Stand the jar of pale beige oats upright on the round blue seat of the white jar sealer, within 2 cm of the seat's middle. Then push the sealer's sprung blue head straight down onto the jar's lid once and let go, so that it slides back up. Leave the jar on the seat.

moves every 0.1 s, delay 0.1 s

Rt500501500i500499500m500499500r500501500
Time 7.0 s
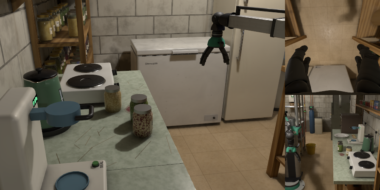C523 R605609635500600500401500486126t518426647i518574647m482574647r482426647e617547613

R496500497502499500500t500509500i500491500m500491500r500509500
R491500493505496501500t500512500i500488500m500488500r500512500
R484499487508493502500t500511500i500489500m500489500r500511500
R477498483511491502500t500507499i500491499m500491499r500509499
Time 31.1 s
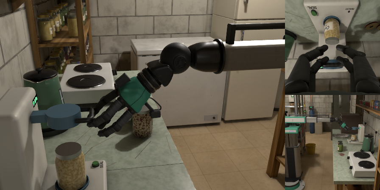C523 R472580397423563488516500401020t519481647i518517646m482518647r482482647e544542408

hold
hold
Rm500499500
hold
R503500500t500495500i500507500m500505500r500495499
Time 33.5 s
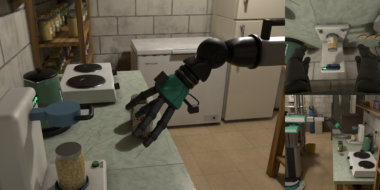C523 R497583401428568488516499401126t519426646i518574647m482574647r482426647e566541412

done
